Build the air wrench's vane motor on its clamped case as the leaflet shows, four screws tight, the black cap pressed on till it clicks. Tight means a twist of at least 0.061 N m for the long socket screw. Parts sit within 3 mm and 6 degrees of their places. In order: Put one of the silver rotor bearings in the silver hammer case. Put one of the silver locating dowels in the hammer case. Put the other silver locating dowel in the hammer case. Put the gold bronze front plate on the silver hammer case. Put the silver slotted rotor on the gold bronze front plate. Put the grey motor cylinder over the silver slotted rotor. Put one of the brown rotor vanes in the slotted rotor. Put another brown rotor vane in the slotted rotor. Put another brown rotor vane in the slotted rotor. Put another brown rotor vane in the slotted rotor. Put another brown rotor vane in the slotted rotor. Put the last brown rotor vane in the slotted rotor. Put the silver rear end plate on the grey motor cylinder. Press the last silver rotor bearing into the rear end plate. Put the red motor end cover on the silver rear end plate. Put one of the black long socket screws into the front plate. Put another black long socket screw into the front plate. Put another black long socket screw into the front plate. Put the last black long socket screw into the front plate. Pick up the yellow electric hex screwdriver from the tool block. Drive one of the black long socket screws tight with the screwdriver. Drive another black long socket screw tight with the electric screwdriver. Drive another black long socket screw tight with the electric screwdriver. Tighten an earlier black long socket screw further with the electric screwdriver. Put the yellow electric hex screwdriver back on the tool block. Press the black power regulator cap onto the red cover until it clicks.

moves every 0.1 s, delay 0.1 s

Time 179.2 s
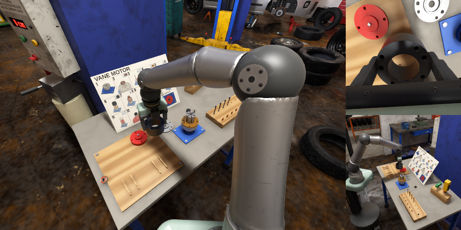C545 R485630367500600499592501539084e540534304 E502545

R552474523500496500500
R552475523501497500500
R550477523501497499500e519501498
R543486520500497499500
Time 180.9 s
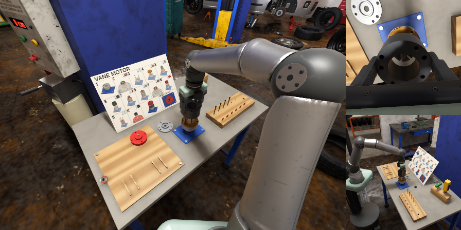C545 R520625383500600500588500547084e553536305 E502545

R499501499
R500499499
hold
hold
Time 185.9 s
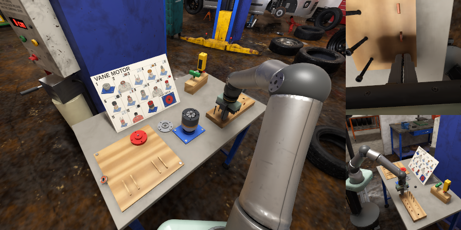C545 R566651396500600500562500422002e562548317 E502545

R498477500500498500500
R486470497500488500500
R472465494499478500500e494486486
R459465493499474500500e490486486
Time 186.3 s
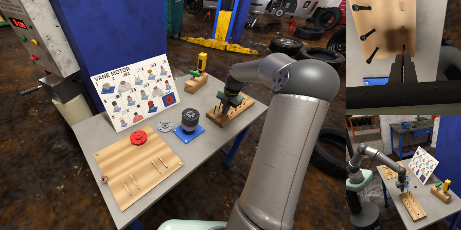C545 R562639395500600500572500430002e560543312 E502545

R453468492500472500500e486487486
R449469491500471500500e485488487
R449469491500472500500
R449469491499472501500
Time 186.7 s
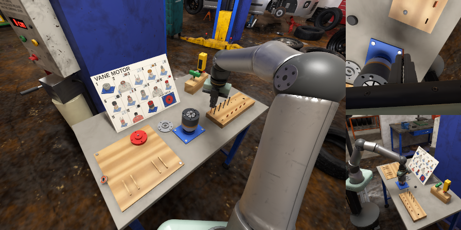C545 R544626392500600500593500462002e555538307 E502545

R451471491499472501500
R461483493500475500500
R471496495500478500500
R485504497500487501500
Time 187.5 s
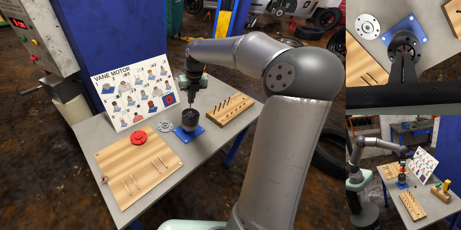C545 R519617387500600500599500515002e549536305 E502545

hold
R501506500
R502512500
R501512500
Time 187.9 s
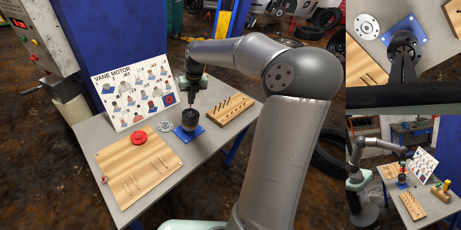C545 R519619387500600500599500515002e549536305 E502545

R500509500
R500508500
R500509500
R500514500
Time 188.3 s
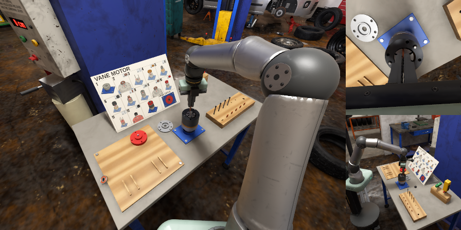C545 R520623387500600500599500515002e549537307 E502545

R500519500
R500518500
R500513500e505504505
R500507500e505503504
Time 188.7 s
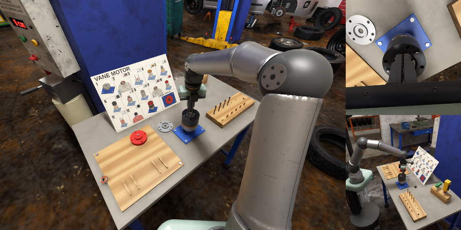C545 R519631388500600500599500515002e550539310 E502545

Re502501501
R500500499
hold
R500500500500500500510
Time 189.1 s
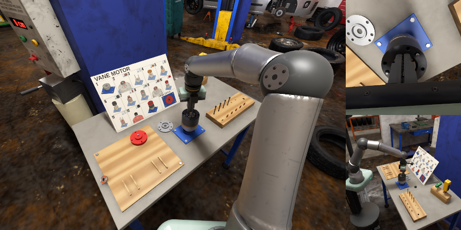C545 R520632387500600500599500515002e551539310 E502545

hold
hold
hold
R500499500
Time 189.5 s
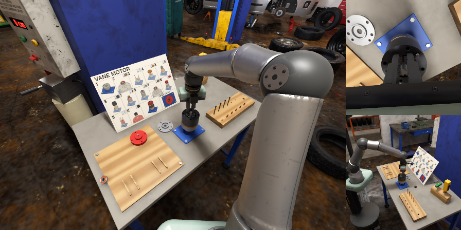C545 R520632387500600500599500515012e551539310 E502545

R500495500
R501489501500501500500
R508477502500511500500
R517471505500522500506
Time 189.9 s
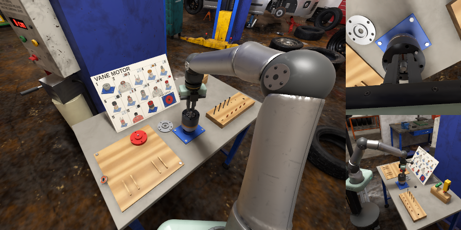C545 R520628388500600500599500512012e551538309 E502545

R533487509500526500500
R547510513499526500500
R553523514499525500500
R552526514500524500500
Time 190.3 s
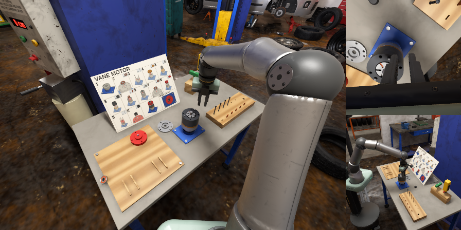C545 R537626392500600499596500473018e552538307 E502545

R552527514501523500500
R553527514501523499500
R552526514500523499500
R549527513500522499500e520520516
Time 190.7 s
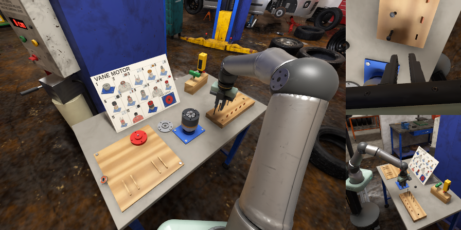C545 R563639399500600499577500437018e561546316 E502545

R535527509500518500500
R519524505501513500500
R506514502501507499500
R501504500
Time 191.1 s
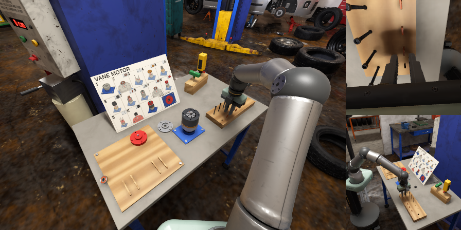C545 R573649401500600500562500422018e566552320 E502545

R500500500
R500500500500500500500
R500501500
R501506500
R501510500
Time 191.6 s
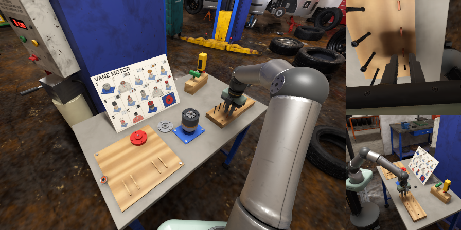C545 R573649402500600500562500422018e566552320 E502545

R501511500
R500508500
R500504500
hold
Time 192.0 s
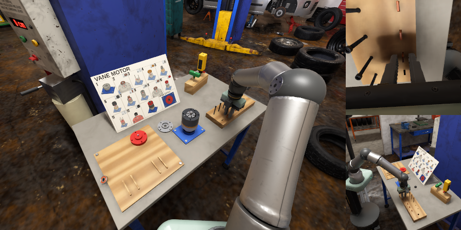C545 R574653402500600500562500422018e566554321 E502545

R500500500500500500482
hold
hold
hold
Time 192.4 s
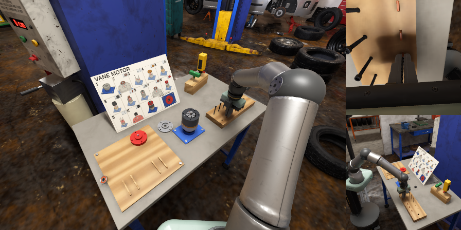C545 R574654402500600500562500422002e566554322 E502545

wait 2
R500493500
R500485500
R500480500
R498477499500498500500
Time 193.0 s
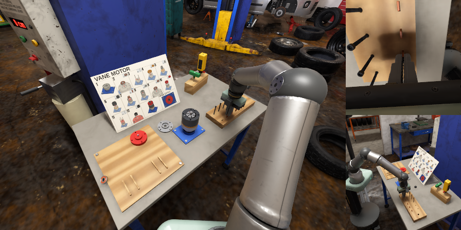C545 R574649402500600500562500422002e566552320 E502545

R487472494500491500500
R474469489500483500500
R463470484500479500500
R456473481499477500500
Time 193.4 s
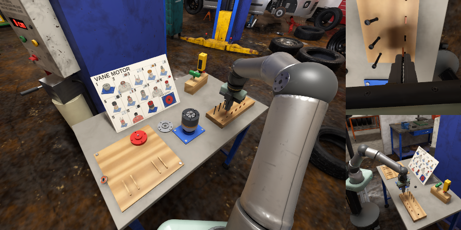C545 R568638399500600500573500431002e563546315 E502545

R453474480499477500500
R453474480499477501500
R453474479500477501500e488485480
R453474479500478500500
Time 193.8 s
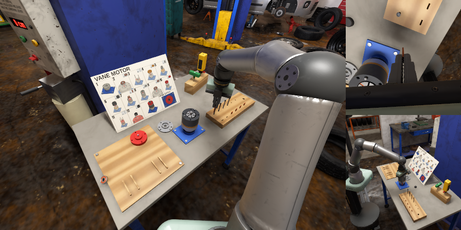C545 R547626390500600500592500461002e555537306 E502545

R453475480499478500500
R454478481499477500500
R466496485500477500500
R478513490500480501500
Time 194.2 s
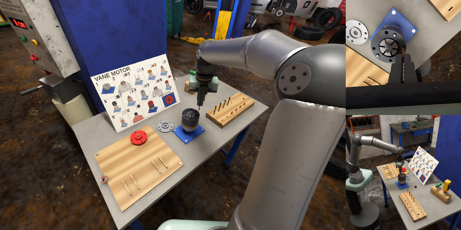C545 R527615381501600500600499495002e549532298 E502545

R490516496499488501500
R497511499
R500506500
hold
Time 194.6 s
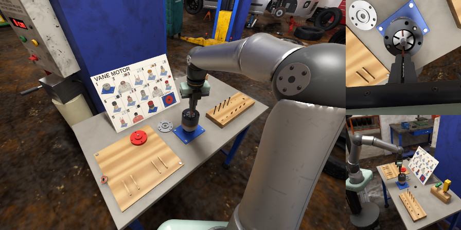C545 R520621379500600499599500515002e548532299 E502545

hold
R501502500501501500500
R501504500501502500500
R501506500
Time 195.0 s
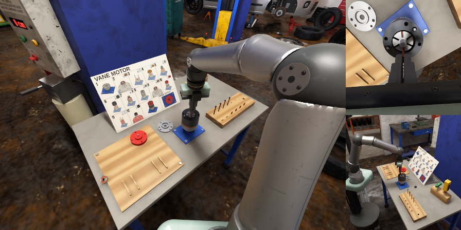C545 R521622379500600500599500513002e548532298 E502545

R500509500
R500514500
R500519500
R500518500
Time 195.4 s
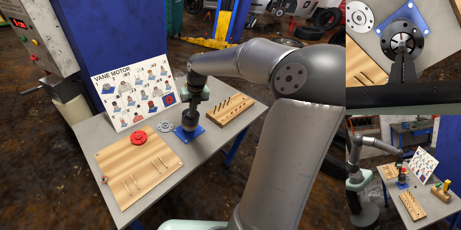C545 R521628379500600500599500513002e549533301 E502545

R500513500
R500507500
hold
hold
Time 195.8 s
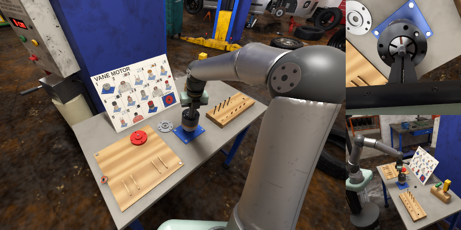C545 R521632379500600500599500513002e549534302 E502545

hold
R500500500500500500510
hold
hold
hold
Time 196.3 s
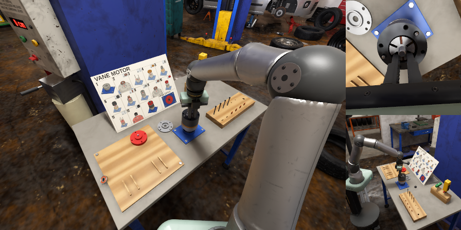C545 R521632379500600500599500513012e549534302 E502545

R500497500
R500493500
R503481502500505500500
R509465505500514500500
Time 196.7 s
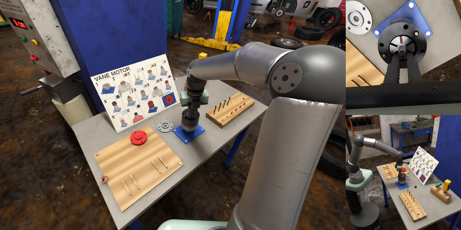C545 R521630379500600500599500513012e549534301 E502545

R521467510500521500500e503497493
R537486518500525500500e511505505
R548507524499525500506
R550520525500521500500
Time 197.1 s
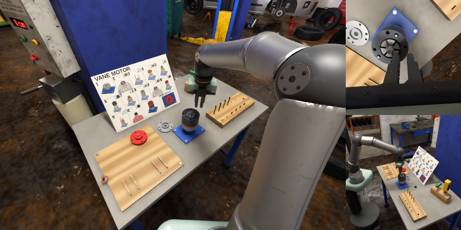C545 R533619385500600500598500479012e552534302 E502545

R549526524500519500500
R550527524500519500500
R550527524500519500500
R549526524500518499500
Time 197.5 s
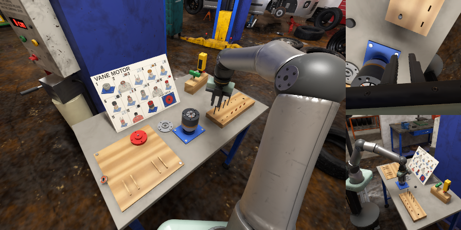C545 R556630396500600500587500451018e560543312 E502545

R549526524501518499500
R548526524501518500500
R540526520500516500500
R525527512500513499500e512522515
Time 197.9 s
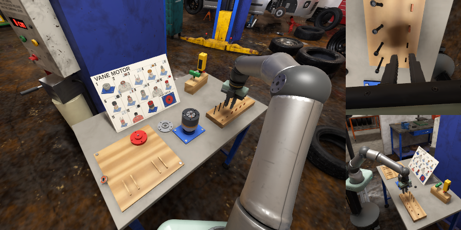C545 R577642406499600499570500429018e567555323 E502545

R511520505501508499500
R504509502501503500500
hold
hold
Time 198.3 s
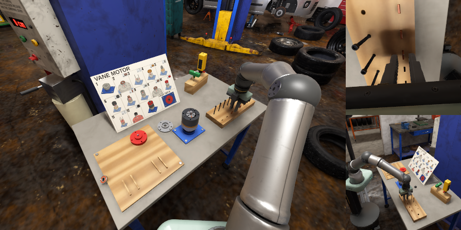C545 R582649408500600500562500422018e569559325 E502545

hold
hold
R500505500
R500511499
R500511499
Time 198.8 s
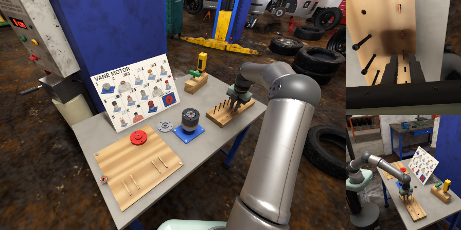C545 R582649409500600500563500422018e570559325 E502545

R500508500
R500505500
hold
hold
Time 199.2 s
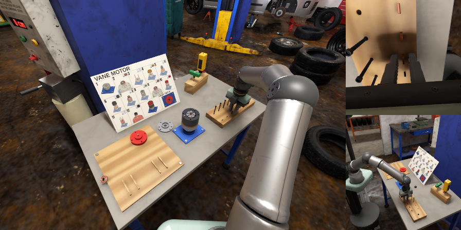C545 R582653408500600500563500422018e570560326 E502545

R500499500500500500482
hold
hold
hold
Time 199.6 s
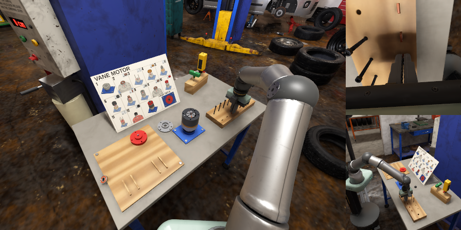C545 R582653408500600500563500422002e570560326 E502545

hold
hold
R500493500
R500485500
R500480500
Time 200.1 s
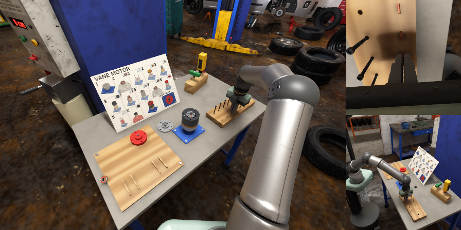C545 R582650408500600500563500422002e569559325 E502545

R498478499
R486472495
R472469490
R460470484500501500500
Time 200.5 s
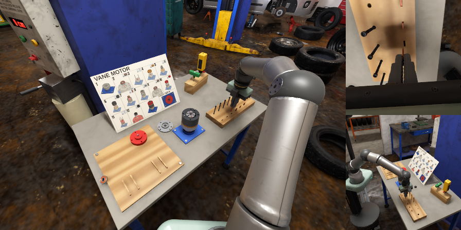C545 R578640407500600500563500422002e567555322 E502545

R454473481
R450475481
R450476481499500500500
R450475481e481481481
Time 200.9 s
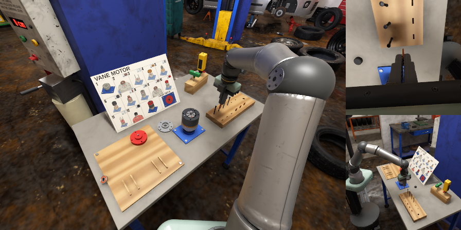C545 R557628399500600500562500421002e557543313 E502545

R450475481e483483481
R451476481
R452477481
R459486484
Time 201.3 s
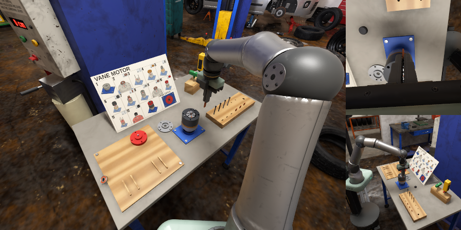C545 R532616389500600500562500421002e546534303 E502545

R469497488
R483505494
R494507498
R500505500
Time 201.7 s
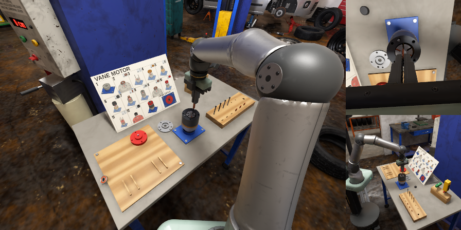C545 R523617386500600500562500421002e543533301 E502545

hold
R500500500
hold
R500501500
R501506500500500501500
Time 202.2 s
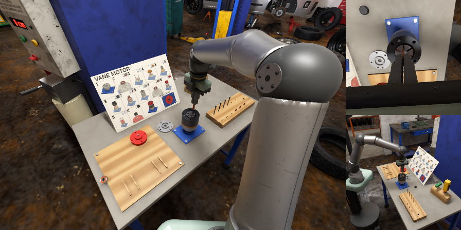C545 R523617386500600500562500421002e543533302 E502545

R501511500
R501512500
R500510500
R500508500
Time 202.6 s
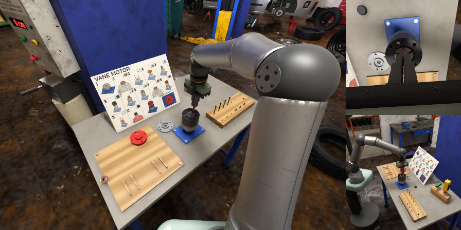C545 R524622386499600500562500421002e544534303 E502545

R500509500
R500514500
R500519500
R500518500
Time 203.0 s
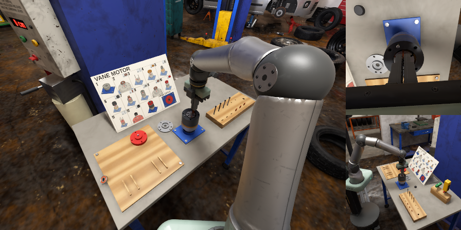C545 R524627386499600500562500421002e544534304 E502545

R500513500
R500507500
hold
hold
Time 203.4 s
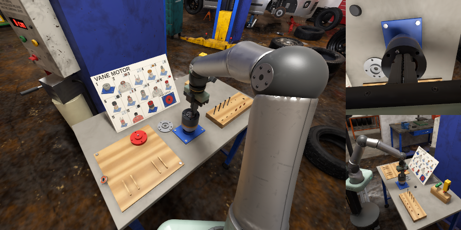C545 R524632386499600500562500421002e544536306 E502545

R500500500500500500510
hold
hold
hold
R500499500
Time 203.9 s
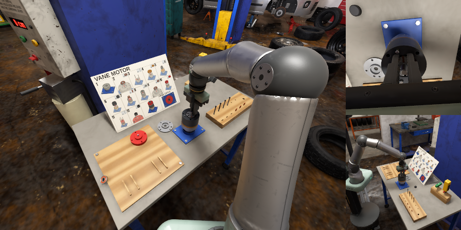C545 R524632386499600500562500421012e544536306 E502545

R500495500
R502491501
R515491507
R530494513500500500506
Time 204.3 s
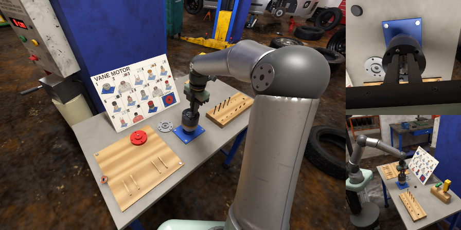C545 R525629387499600500562500422012e545535306 E502545

R541503518e519510511
R547511521
R550515522
R550515522
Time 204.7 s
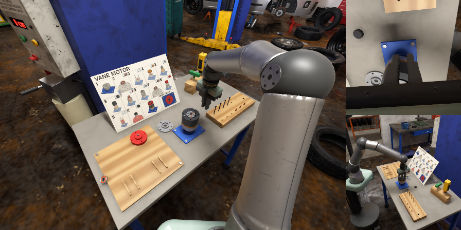C545 R541630393499600500562500421019e551539310 E502545

R550514522
R550514522
R550515522
R551515522
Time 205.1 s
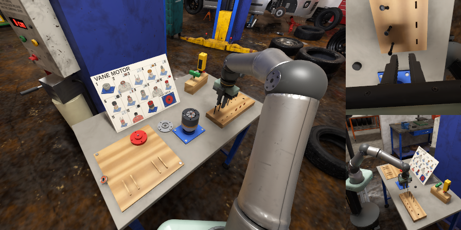C545 R563637403499600499562500421018e560548318 E502545

R549515521500499499500
R546515520
R532518515501500499500
R517520508
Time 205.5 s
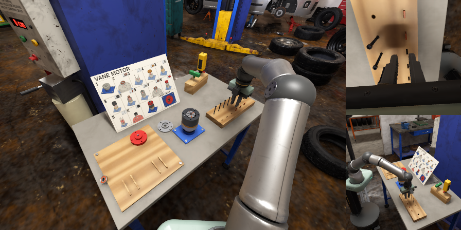C545 R587644413500600499562500422018e570564328 E502545

R506512502
R502504500
hold
hold
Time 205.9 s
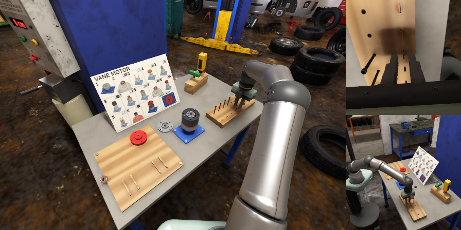C545 R590649415500600500562500422018e571566329 E502545

R500505500
R501511500
R501511500e505505501
R500508500
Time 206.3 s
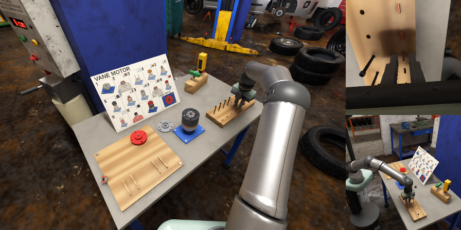C545 R590652414500600500562500422018e572567330 E502545

hold
hold
R500500500500500500482
hold
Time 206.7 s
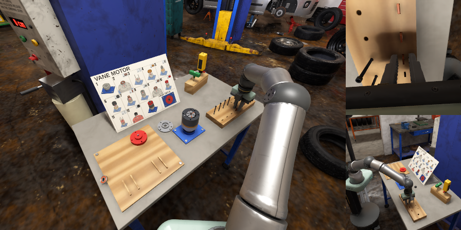C545 R590653415500600500562500422018e573568330 E502545

hold
hold
hold
hold
R500493500
